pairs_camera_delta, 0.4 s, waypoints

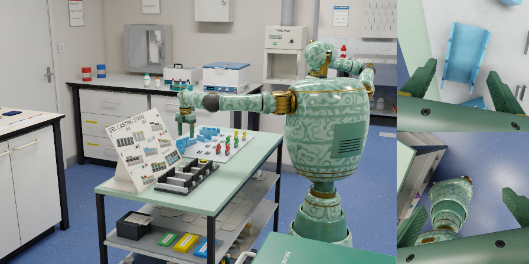R 672 -205 2535, 0 96 28, 92 -11 37, 110. L -68 14 2379, 1 96 28, 77 17 -62, 74. Base. Camera 741, 0 -96 -28

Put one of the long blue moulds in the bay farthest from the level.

R: position x=+0 y=+0 z=+0 | L: position x=+1 y=+27 z=+9 rotation rx=+0.2 ry=-0.6 rz=+0.1 | base forward=+0 left=+0 turn_left=+0.0
